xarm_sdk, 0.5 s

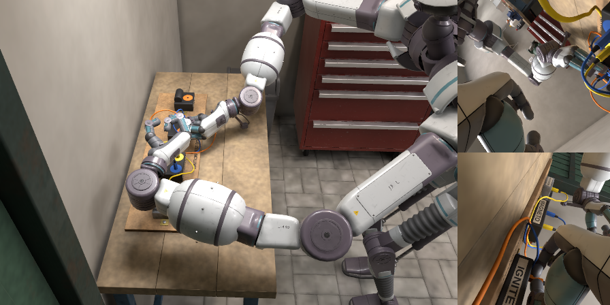R 842 -67 61, 95 -20 -24, 22 97 8, 0, tips 22 45 133, 27 68 137, 9 56 78. L 862 93 235, 40 -88 25, 91 41 -1, 11, tips 24 -36 133, 26 -80 135, 9 -54 92. Base. Camera 657 1020 972, 1 -73 -68, -100 -3 1
right.set_servo_cartesian([842.2, -66.6, 60.7, 162.3, 75.1, 149.9])
right.set_gripper_position(0)
right.move_thumb(21.8, 45.0, 133.2)
right.move_index(27.5, 67.9, 137.5)
right.move_middle(9.0, 56.2, 78.4)
left.set_servo_cartesian([861.7, 92.7, 235.5, -1.3, 75.6, -67.1])
left.set_gripper_position(75)
left.move_thumb(24.0, -36.3, 133.5)
left.move_index(26.2, -80.1, 135.3)
left.move_middle(8.8, -54.3, 92.4)
base.move(0.0, 0.0, 0.0)

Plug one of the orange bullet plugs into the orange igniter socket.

right.set_servo_cartesian([843.2, -68.5, 60.9, 163.6, 75.0, 151.0])
right.move_thumb(27.4, 67.5, 120.5)
right.move_index(32.5, 43.9, 120.6)
right.move_middle(9.0, 55.3, 79.0)
left.set_servo_cartesian([863.2, 92.3, 234.7, -1.5, 75.7, -67.3])
left.set_gripper_position(79)
left.move_thumb(24.1, -36.0, 133.1)
left.move_index(26.2, -80.0, 135.3)
left.move_middle(8.8, -54.3, 92.5)
